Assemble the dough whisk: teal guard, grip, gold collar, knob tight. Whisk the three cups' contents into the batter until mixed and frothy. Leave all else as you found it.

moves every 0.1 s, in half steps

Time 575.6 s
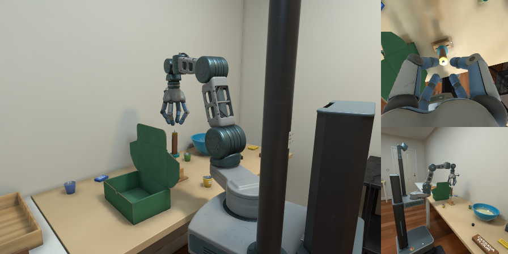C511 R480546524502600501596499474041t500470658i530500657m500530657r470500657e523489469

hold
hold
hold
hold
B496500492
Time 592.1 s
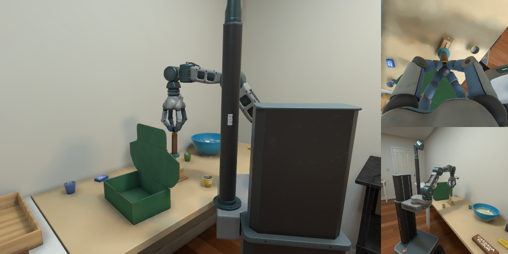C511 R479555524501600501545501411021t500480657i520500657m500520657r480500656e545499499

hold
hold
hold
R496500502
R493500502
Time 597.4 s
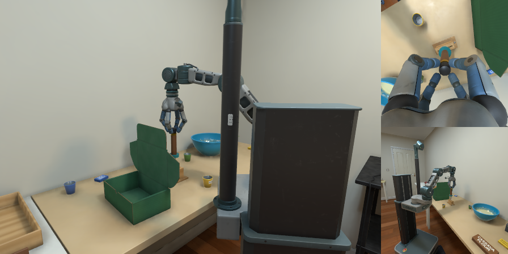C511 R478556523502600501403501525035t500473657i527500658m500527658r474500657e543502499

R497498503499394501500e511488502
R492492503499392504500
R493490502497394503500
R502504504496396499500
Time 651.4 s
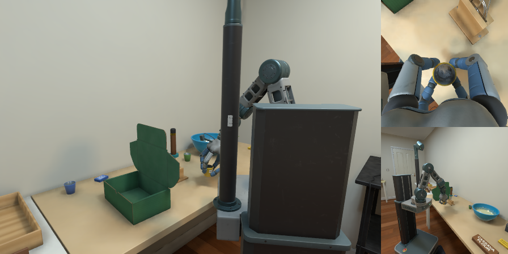C511 R520603508458591494554530579040t500472658i528500657m500531658r469500658e584490490

R506488538500510500500i491501497m498485495r514501495
R513476566500518500500i491501496m498486494r514501494
R518466590500528497500i490501496m498485494r514501494
R520460605500538497500i490501496m498485494r514501494
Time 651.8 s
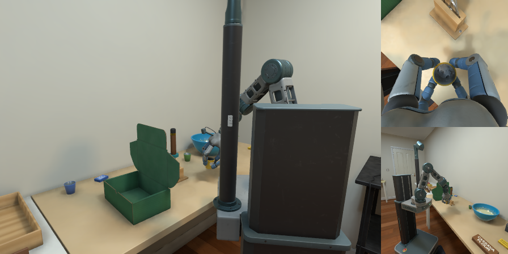C511 R523596522458591501566529569040t500472658i528500657m500531658r469500657e587490490

R519456615500546500500i490501497m498486495r514501495
R520456618500550500500i490501497m498486495r514501495
R520458621501552499500i490501497m498486495r514501495
R517462621500554497500i490501496m498485494r514501494
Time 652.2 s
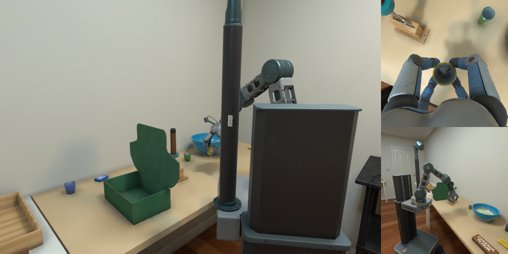C511 R527587547462591515586529541040t500472658i528500657m500531658r469500658e588490493

R515464622500556497500i490501496m498485494r514501494e499500504
R514466624501558499500i491501496m498485494r515501494
R514468624500558500500i491501496m498485495r514501495
R511474627500558500500i491501496m498485494r514501495
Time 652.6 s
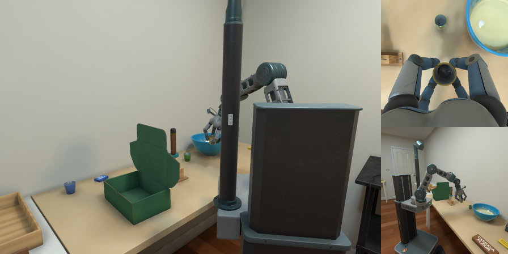C511 R531580572472592528596529502040t500472658i529500657m500531658r469500657e585492501

R510480628501556499500i491501497m498485495r514501495
R510484628501554499500i491501496m498485494r515501494
R509490630501552499500t500508497i491501496m498485494r515501494
R506500633501548499500i491501496m498485494r515501494
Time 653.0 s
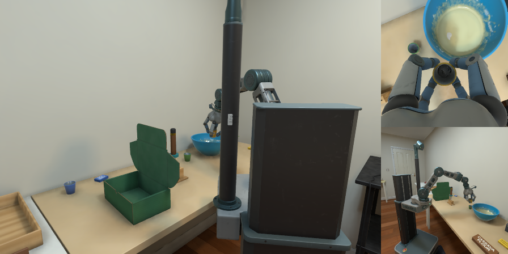C511 R534576599485592536590528466040t500472658i529500657m500531658r469500657e575499515

R506508633501546499500i491501497m498485494r515501494
R504514629501542499500i491501497m497485494r515501494
R503518622501534499500i491502497m497485494r515501494
R500520603503526500500i491502497m497485494r515502494
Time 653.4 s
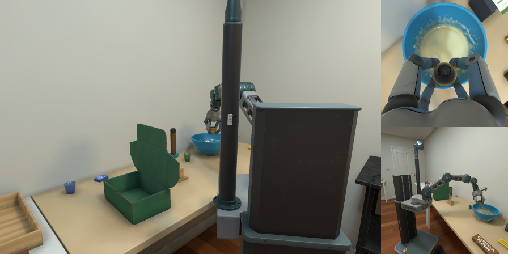C511 R535578623496592538577527442040t500472658i529500657m500531658r469500657e563513533

R499516581503518500500i491502497m497485494r515502494
R497510554503510500500i491502497m497485494r515502494
R496506529i491502497m497485494r515502494
Ri491502497m497485494r515502494
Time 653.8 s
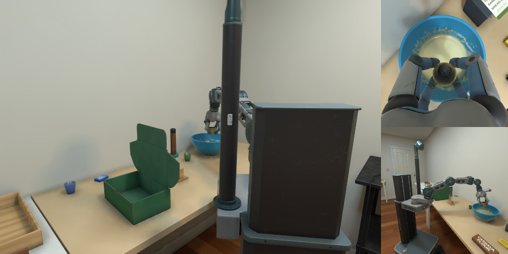C511 R535580631498592539573528438040t500472658i529500657m500531658r469500657e557523541

Ri491502497m497485494r515502494
Ri491502497m497485494r515502494
Ri491502497m497485494r515502494
Ri492502497m497485494r515502494
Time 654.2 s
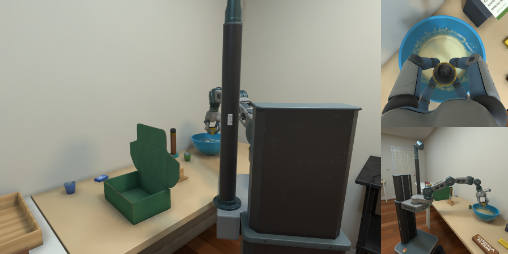C511 R535580631498592540573528438040t500472658i529500657m500531658r469500657e557523540

R499502513500492497500i492502497m497485494r515502494
R502504515499474489500i492502497m497485494r515502494
R505508521500452479500i492502497m497485494r515502494
R505510527503432470500i492502497m497485494r515502494
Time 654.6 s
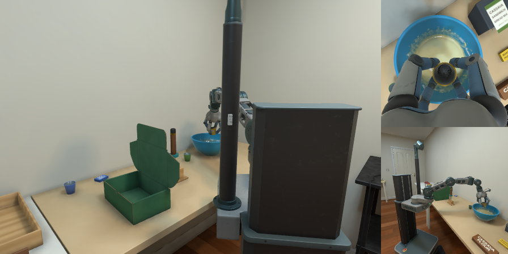C511 R537581633498592540588520458040t500472658i529500657m500531658r469500657e557524541

R507512531505418464500i492502497m497485494r515502494
R506512535507410460500i492502497m497485494r515502494
R506512538508408456500i492502497m497485494r515502494
R502512542508408456500i492502497m497485494r515502494
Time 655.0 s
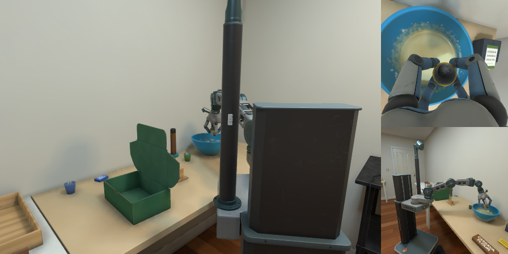C511 R538583638498590544598492520040t500472658i529500657m500531658r469500657e556528543

R499510543509408454500i492502497m497485494r515502494
R499510543511410453500i492502497m497485494r515502494
R495508541512410451500i492502497m497485494r515502494
R492506541513412450500i492502497m497485494r515502494e502480489
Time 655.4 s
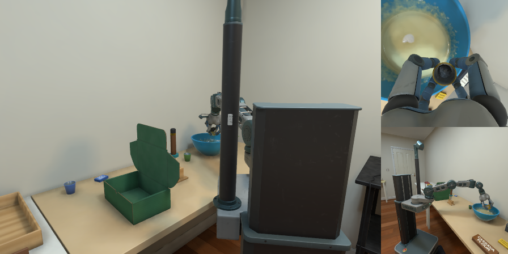C511 R538585643498587550557460572040t500472658i529500657m500531658r469500657e555532545

R490504540513414450500i492502497m497485494r515502494
R490506537515416448500i492502497m497485494r515502494
R487506535519420447500i492502497m497485494r515502494
R487508532523424445500i492502497m497485494r515502494
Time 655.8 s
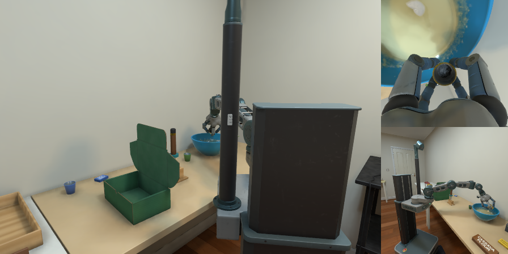C511 R536586649498581559491441580040t500472658i529500657m500531658r469500657e555533545

R489506527527432446500i492502497m496485494r515502494
R490506520530442449500i492502497m496485494r515502494
R492502515536454454500i492502497m496485494r515502494
R495496509542466466500i492502497m496485494r515502494
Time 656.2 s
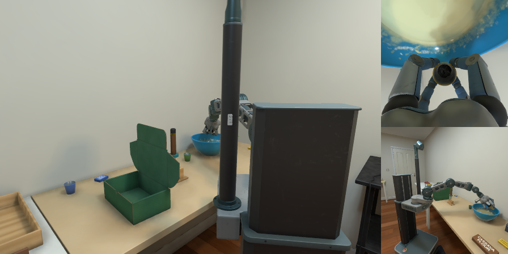C511 R535586651498565576442437552040t500472658i529500657m500531658r469500657e557527541

R497486503546480477500i492502497m496485494r515502494
R499474499549490485500i492502497m496485494r515502494
R496468496549494491500i492502497m496485494r515502494
R498468496549496494500t500507498i493502497m496485494r515502494
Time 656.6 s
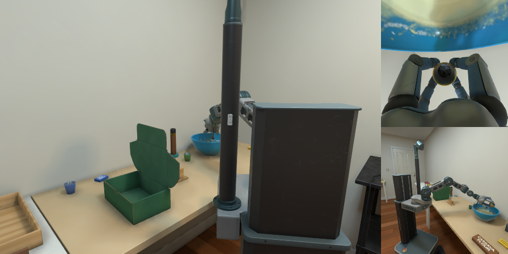C511 R535579650496536593432431524040t500472658i529500657m500531658r469500657e559523536

R500468497549498496500i493502497m496485494r515502494e492498473
R498472496549500496500i492502497m496485494r515502494e485514478
R497472497551500498500i492502497m496485494r515502494
R497468497550500499500i493502497m496485494r515502494
